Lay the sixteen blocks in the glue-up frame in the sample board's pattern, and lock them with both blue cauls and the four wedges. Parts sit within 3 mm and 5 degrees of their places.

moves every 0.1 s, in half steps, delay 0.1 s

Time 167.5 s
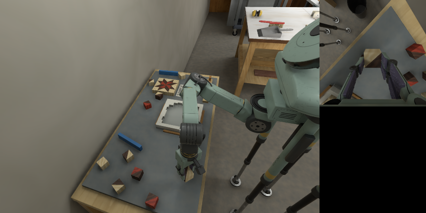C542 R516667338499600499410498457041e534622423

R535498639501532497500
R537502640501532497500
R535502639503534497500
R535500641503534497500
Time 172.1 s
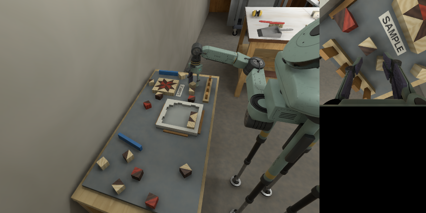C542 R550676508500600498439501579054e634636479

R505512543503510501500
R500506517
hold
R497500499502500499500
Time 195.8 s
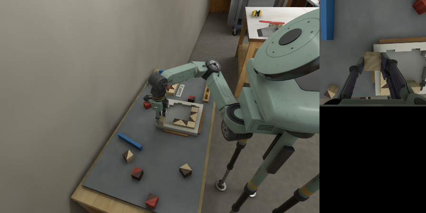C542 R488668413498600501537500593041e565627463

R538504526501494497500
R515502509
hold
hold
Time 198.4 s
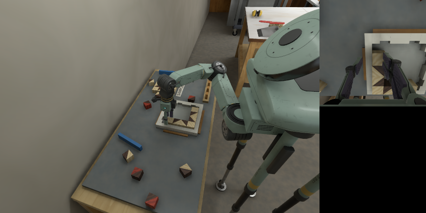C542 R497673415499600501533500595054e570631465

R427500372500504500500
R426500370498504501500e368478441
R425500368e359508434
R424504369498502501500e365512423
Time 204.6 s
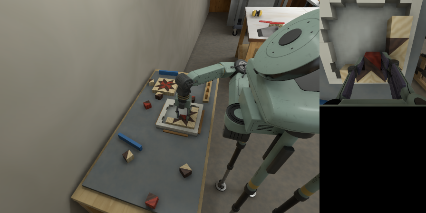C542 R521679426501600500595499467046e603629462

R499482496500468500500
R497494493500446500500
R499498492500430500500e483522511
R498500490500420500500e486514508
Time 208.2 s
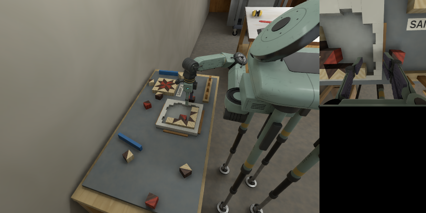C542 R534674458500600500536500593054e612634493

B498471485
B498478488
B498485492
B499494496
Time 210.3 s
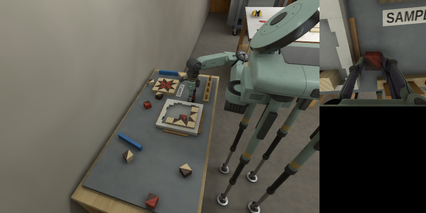C542 R541684475500600500540500592041e623638509

hold
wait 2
R497498499
hold
hold
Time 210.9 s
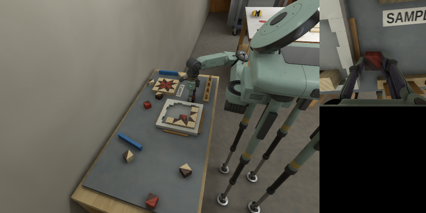C542 R541684474500600500540500592041e623638509

hold
R500478500
R498452494
R487428473500498500500
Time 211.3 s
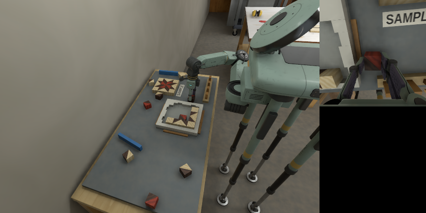C542 R541681474500600500540500592041e623637509

R476420447500496500500
R462442410500494500500
R451472379499492498500
R454494370499492498500e370456498
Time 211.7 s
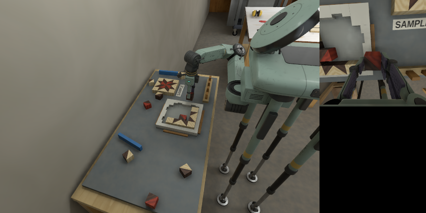C542 R535668460500600501537499593041e613625508

R464506383498492501500e368494504
R477510421e402516507
R489510457e444518505
R497508482498498501500e475514503
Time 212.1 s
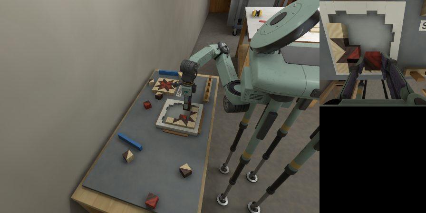C542 R528668440500600501533499594041e587620507

hold
hold
hold
R500522500
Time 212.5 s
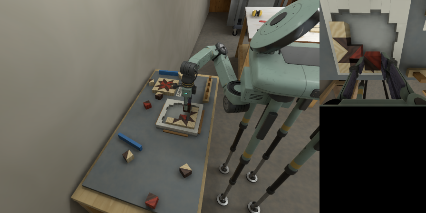C542 R528669438500600500532500595041e584622508

R500544500
R501550502
R500542500
R502526499
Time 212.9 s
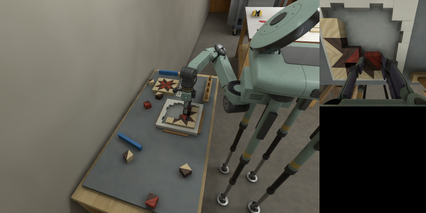C542 R528677438500600500532500595041e584624509

R504512499
hold
R502502499500500500510
R500502500500500500505
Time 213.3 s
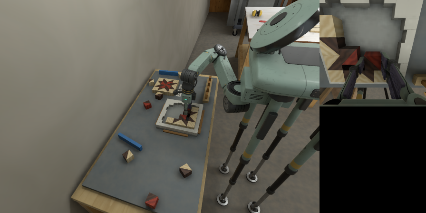C542 R529680438500600500532500595041e584625509

R500500500
hold
hold
hold
R500478500
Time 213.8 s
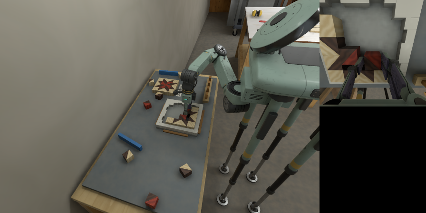C542 R529680438500600500532500595046e584626509

R498458494499500498508
R488462477500502500500
R479478453e436488485
R466490421500502500500e384504475
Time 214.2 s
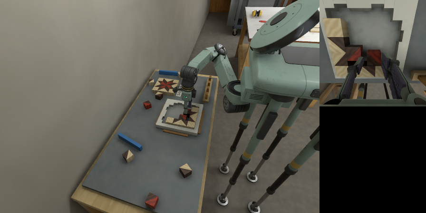C542 R528674436500600500533500594051e582622507

R453496394e351506457
R448500381500502500500e343508436
R446502377e358498419
R445502375498504501500e366508407
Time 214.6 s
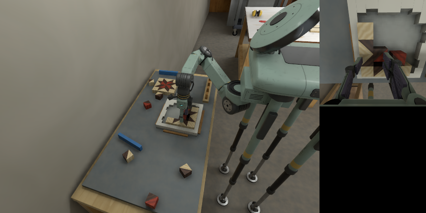C542 R519673416501600501534499594054e554623498

R445500375e382506401
R445500375498504501500e403496393
R446500377e409512388
R446500377499502503500e418524387
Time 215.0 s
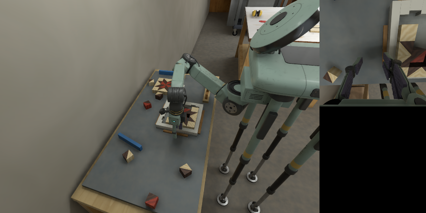C542 R508673389501600500536499593054e529622476

R444502376499502503500
R444502376499504503500
R445500375
R444502376497504503500
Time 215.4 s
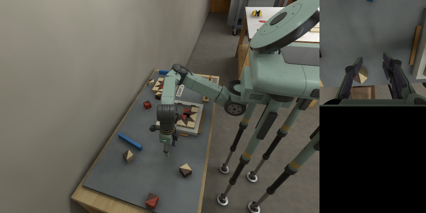C542 R497673363501600501538499592054e514624450

R444504378
R444510376499502503500
R445516380499502503500
R449522389499504503500
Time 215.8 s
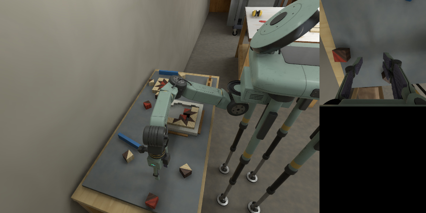C542 R486674336501600501540499592054e510626421

R453522405
R468518437
R481510469
R489504489
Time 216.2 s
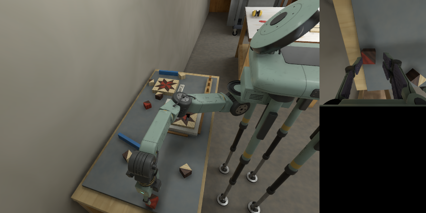C542 R478677317502600501542498591054e513631397

hold
hold
hold
R498518501498500501500
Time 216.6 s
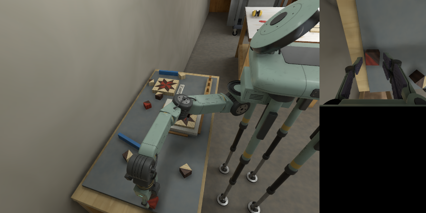C542 R476678314500600500542499591054e514632395

R498536501498500501496
R498536501
R500518500500500500479
hold
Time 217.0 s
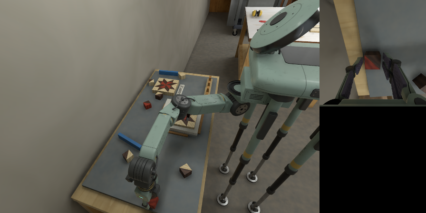C542 R476684314500600500542500591050e513634397

hold
hold
R502474510
R509446527
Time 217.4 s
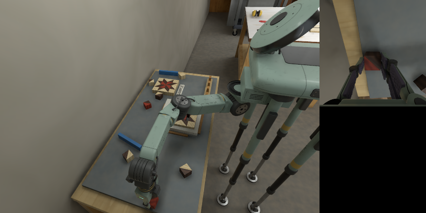C542 R476684314500600500542500591041e512634397

R518420562
R529414598500498500500e492454604
R537440623
R540472637501496497500
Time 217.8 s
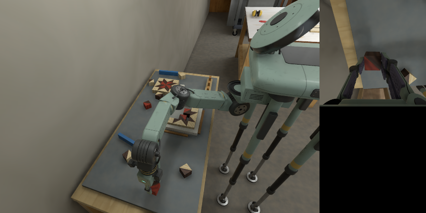C542 R480670327499600499541501591041e512626410

R541494639
R542498641501496497500
R543500638501496497500
R543500640501496497500e539508635
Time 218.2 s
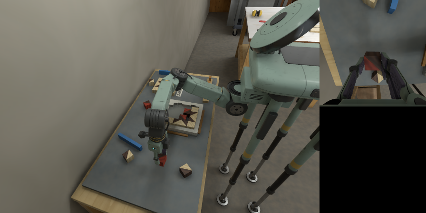C542 R488667356499600499539502592041e514622442

R542500643503496497500e549514631
R542500643e560518627
R542500641501496497500
R542502643501496497500
